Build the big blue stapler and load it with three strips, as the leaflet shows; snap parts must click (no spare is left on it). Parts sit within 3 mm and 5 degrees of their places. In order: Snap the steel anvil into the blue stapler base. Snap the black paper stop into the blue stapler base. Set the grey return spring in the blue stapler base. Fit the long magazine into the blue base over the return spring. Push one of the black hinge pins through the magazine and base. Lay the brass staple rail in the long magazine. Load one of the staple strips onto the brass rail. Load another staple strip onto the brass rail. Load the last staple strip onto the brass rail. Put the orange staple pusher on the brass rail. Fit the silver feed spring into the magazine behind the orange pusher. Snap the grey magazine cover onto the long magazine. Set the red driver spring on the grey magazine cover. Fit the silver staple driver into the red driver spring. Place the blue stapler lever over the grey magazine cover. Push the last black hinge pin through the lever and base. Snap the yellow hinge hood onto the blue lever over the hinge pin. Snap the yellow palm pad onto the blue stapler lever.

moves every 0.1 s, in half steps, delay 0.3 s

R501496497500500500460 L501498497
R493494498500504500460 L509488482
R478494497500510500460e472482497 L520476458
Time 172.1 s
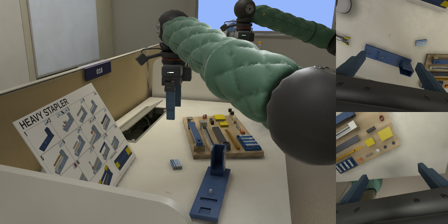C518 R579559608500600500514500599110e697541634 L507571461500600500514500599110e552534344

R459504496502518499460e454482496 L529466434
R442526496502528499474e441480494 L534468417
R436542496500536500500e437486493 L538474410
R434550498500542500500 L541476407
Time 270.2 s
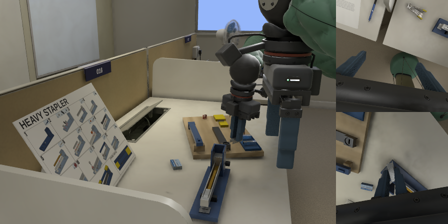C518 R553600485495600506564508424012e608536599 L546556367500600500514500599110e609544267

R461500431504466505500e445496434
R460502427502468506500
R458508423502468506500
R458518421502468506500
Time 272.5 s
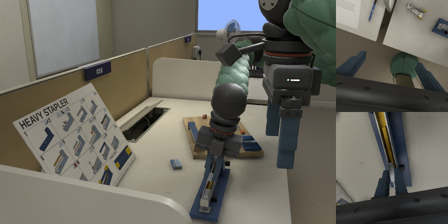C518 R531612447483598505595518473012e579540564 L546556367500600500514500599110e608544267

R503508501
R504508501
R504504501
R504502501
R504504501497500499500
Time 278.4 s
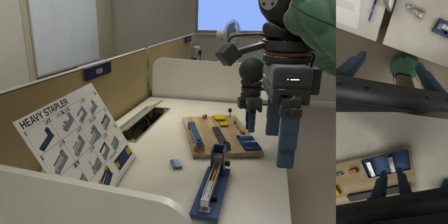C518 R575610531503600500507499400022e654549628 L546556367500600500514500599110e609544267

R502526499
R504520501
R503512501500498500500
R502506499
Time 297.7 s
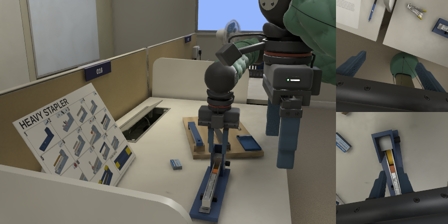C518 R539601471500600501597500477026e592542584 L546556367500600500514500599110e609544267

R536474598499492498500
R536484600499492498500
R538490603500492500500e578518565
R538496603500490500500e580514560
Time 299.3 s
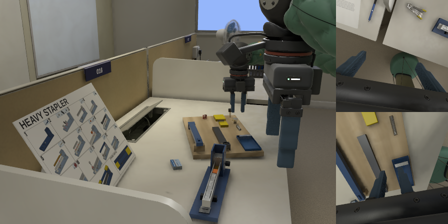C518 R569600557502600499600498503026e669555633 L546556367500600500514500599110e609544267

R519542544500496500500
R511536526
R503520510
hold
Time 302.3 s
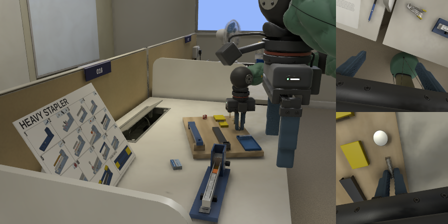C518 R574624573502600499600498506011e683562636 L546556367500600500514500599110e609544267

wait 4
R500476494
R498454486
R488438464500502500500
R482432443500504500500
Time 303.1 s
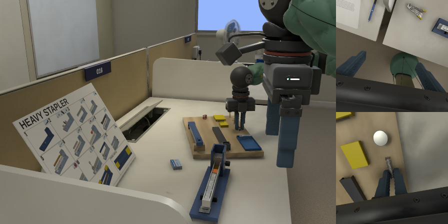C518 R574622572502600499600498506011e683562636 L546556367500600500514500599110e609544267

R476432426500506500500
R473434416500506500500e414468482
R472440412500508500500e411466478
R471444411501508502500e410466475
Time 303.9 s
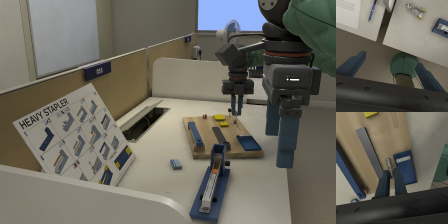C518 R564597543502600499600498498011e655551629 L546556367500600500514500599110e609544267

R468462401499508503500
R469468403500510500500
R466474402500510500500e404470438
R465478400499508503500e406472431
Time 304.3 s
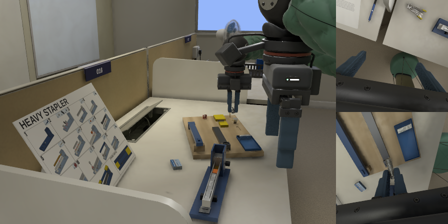C518 R557590524501600499600499492011e640545622 L546556367500600500514500599110e609544267

R468486401499508503500e413478432
R470496400501508502500e414484429
R469508403501508502500e415494425
R467522405498508501500e419504425
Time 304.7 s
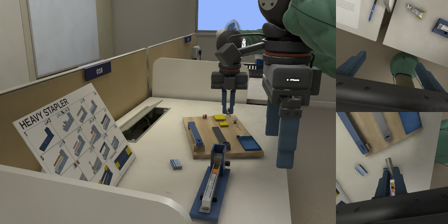C518 R548585500501600500599499485011e616537606 L546556367500600500514500599110e609544267

R470544413498508501500e427512429
R476562426499506503500
R483574449499506503500
R491574471
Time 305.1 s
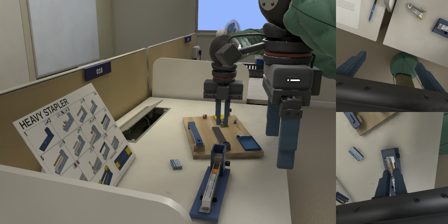C518 R541590480501600500598499479011e600536591 L546556367500600500514500599110e609544267

R498564488500502500500
R501548496500502500500
R502526499
R503512501
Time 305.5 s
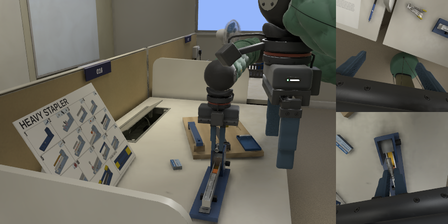C518 R538604472500600500597500476011e593541586 L546556367500600500514500599110e609544267

R503502501
hold
hold
hold
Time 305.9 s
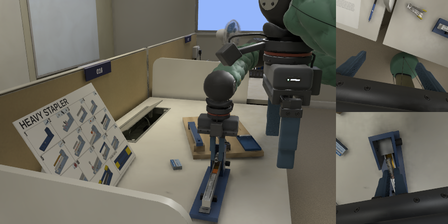C518 R538610471500600500597500475011e592545585 L546556367500600500514500599110e609544267

hold
R501498504
R502498506
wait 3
R503500501
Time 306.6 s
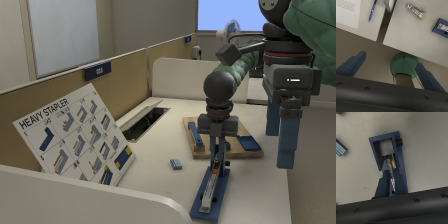C518 R538610472500600500597500475011e592546585 L546556367500600500514500599110e609544267

R503504501
R503508503
R503508503
R503510501
R503510501
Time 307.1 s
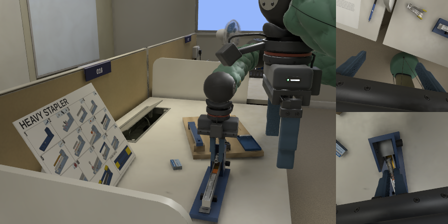C518 R538611472500600500597500475011e592546586 L546556367500600500514500599110e609544267

R504508505
R502508506e497504497
R503508503
R503508501
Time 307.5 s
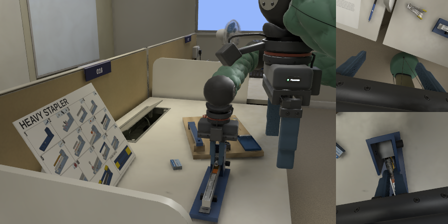C518 R538614472500600500597500475011e592548586 L546556367500600500514500599110e609544267

R503508501
hold
hold
R503498501
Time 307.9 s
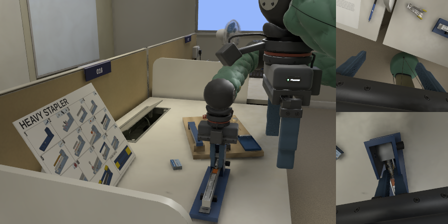C518 R538616472500600500597500475011e592547586 L546556367500600500514500599110e609544267

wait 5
R503492501
R503488501501500502500
hold
hold
hold
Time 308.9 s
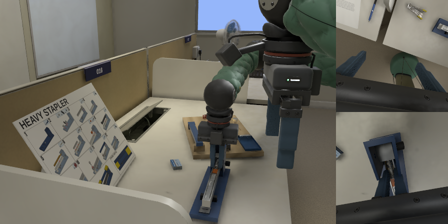C518 R538616472500600500597500475011e592548586 L546556367500600500514500599110e609544267

hold
R501500502
R501504504498502501500
R503504503
R503502501
R503496501
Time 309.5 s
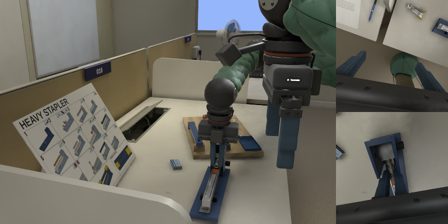C518 R538615472499600500597501475011e592547586 L546556367500600500514500599110e609544267

hold
hold
hold
hold
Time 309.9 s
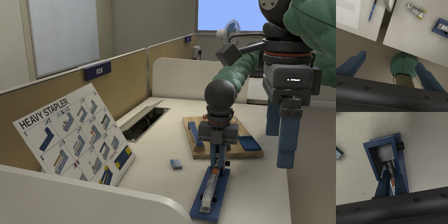C518 R538616472499600499597501474011e593548586 L546556367500600500514500599110e609544267

hold
R503492501
R502488499501498497500
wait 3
R501498502499500503500
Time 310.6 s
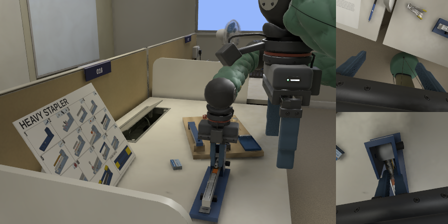C518 R538615472500600500597500475011e592547586 L546556367500600500514500599110e609544267

R503502501496500501500
R502506499496500501500
R502508499
hold
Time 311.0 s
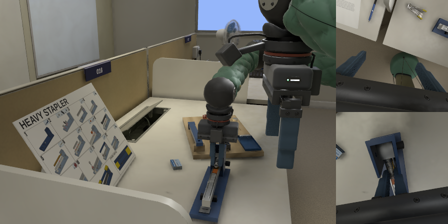C518 R538615472500600499597500475011e592547586 L546556367500600500514500599110e609544267

R503500501
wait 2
R503494503
R503488503
hold
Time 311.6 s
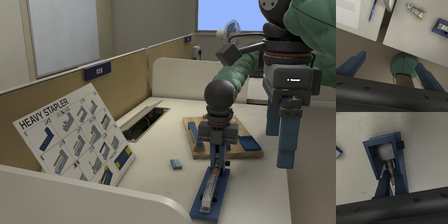C518 R538616472499600498597500475011e593549587 L546556367500600500514500599110e609544267

hold
hold
R501500502
R501502502498500501500
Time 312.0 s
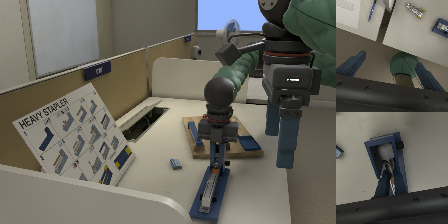C518 R538615472499600498597500475011e593548587 L546556367500600500514500599110e609544267

R501504502
R501504502498500501500
hold
R503500501
hold
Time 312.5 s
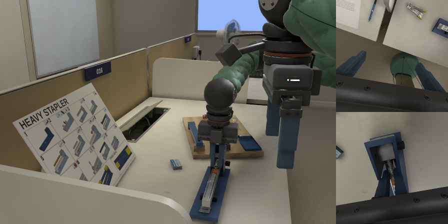C518 R538616472499600497597500475011e593549587 L546556367500600500514500599110e609544267

hold
R503494501
R504488501
hold
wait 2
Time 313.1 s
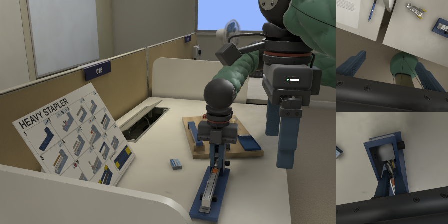C518 R538616472499600497597500475011e593549587 L546556367500600500514500599110e609544267

hold
R503500501
R503502501
R503504501498500501500
R503504501
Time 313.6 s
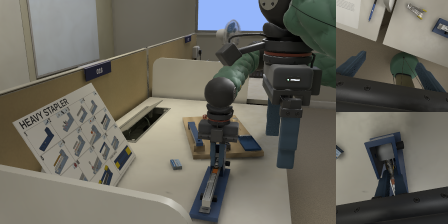C518 R538615472499600497597500475011e593549587 L546556367500600500514500599110e609544267

hold
R503500501
hold
hold
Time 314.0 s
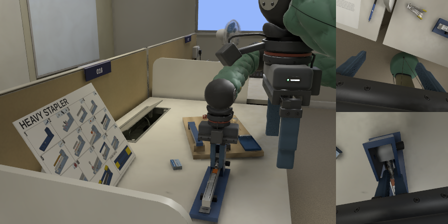C518 R538616472499600496597500475011e593550588 L546556367500600500514500599110e609544267

R503498501500500500510
hold
hold
R501498502
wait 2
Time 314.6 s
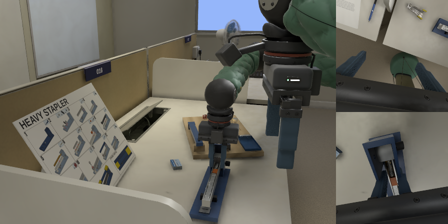C518 R539616472499600496597500475021e593550588 L546556367500600500514500599110e609544267

hold
hold
R503478501
R503454501
R503432503e500472494
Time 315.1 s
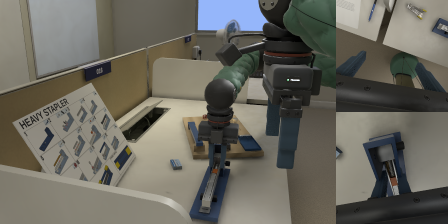C518 R538616472499600496597500475021e593550588 L546556367500600500514500599110e609544267

R503420510500498500521e506464498
R509430541500496500500e523476520
R516456575500492500500e544494547
R518476595500490500500e557504559
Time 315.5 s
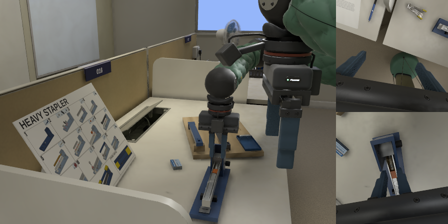C518 R538606473499600496597500475021e594546588 L546556367500600500514500599110e609544267

R519488597501490497500e556512557
R519496599501488497500e558516555
R519502599502486499500e559520552
R519508599502486499500e560522550
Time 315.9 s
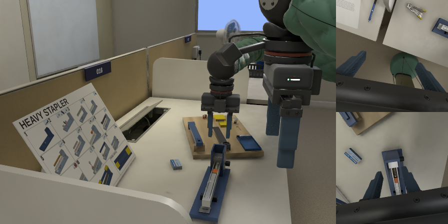C518 R542598491500600497598500482042e608542601 L546556367500600500514500599110e609544267

R519510599502486499500e562522547
R519514597502486499500e563524547
R519518597502486499500e562522541
R518522595501488497500e560522537
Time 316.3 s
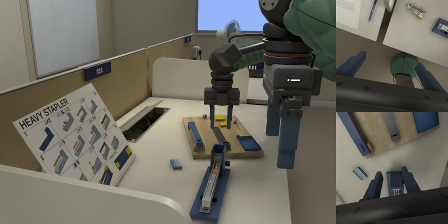C518 R546599512500600498600499493042e623546613 L546556367500600500514500599110e609544267

R519526593501488497500e557524532
R516532583502490499500e551526528
R513532567502492499500e541524522
R510532545e523518512
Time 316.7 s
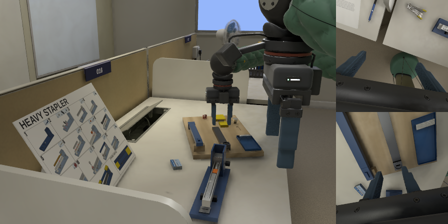C518 R550604532502600499600498502042e638551622 L546556367500600500514500599110e609544267

R506528525500498500500
R504516511
hold
R502498499
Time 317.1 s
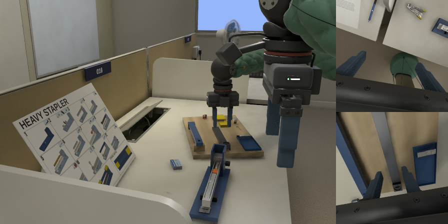C518 R552612543502600499600498506042e646554626 L546556367500600500514500599110e609545267

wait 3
R502496499
R501496497
hold
hold
